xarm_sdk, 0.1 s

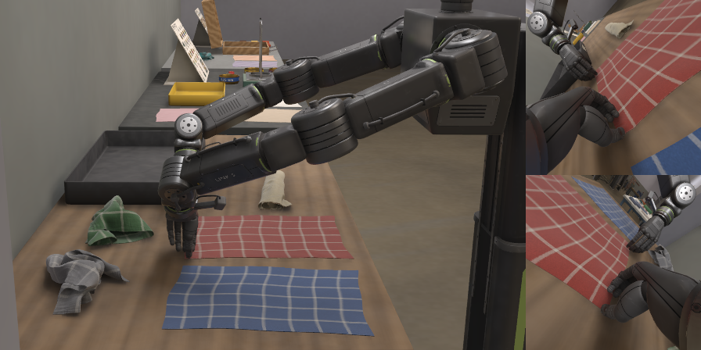R 598 -107 13, 0 0 -100, 0 100 0, 21, tips 12 22 104, 18 56 105, 3 56 105, -11 57 102, -23 58 92. L 591 115 12, 0 0 -100, -1 100 0, 18, tips 12 -25 104, 17 -56 105, 3 -56 105, -11 -54 102, -23 -56 92. Base. Camera 492 1520 570, -3 -96 -27, -100 3 1
right.set_servo_cartesian([598.3, -106.6, 12.7, 179.9, 0.0, -179.9])
right.set_gripper_position(221)
right.move_thumb(12.4, 22.2, 104.3)
right.move_index(17.7, 55.7, 105.1)
right.move_middle(3.4, 55.8, 105.2)
right.move_ring(-10.6, 56.6, 102.4)
right.move_little(-23.2, 58.2, 92.1)
left.set_servo_cartesian([590.6, 115.3, 12.3, -179.9, 0.3, -179.7])
left.set_gripper_position(191)
left.move_thumb(12.5, -25.1, 103.7)
left.move_index(17.2, -55.9, 104.7)
left.move_middle(3.4, -55.8, 104.6)
left.move_ring(-10.6, -53.8, 102.4)
left.move_little(-23.0, -56.1, 91.5)
base.move(0.0, 0.0, 0.0)

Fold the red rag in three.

right.set_servo_cartesian([598.1, -104.6, 9.6, 180.2, -0.1, -179.8])
right.set_gripper_position(90)
right.move_thumb(13.4, 34.2, 101.3)
right.move_index(17.7, 49.7, 104.1)
right.move_middle(3.4, 52.8, 104.2)
right.move_ring(-10.6, 50.1, 102.4)
right.move_little(-23.2, 51.7, 92.0)
left.set_servo_cartesian([590.9, 113.3, 9.3, -179.9, -0.3, -180.2])
left.set_gripper_position(0)
left.move_thumb(14.5, -41.1, 98.7)
left.move_index(17.2, -46.9, 102.7)
left.move_middle(3.3, -50.8, 103.6)
left.move_ring(-10.6, -52.3, 102.3)
left.move_little(-23.5, -53.7, 91.5)
base.move(-0.2, -0.1, 0.0)
